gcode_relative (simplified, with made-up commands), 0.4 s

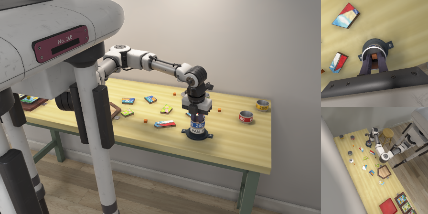R 558 -328 62, 18 -4 -98, -19 -98 0, 18. Base. Camera -368 -522 663, 81 31 -49, 35 -94 -1

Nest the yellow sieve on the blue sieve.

G91 G1 X2.6 Y-1.8 Z39.0
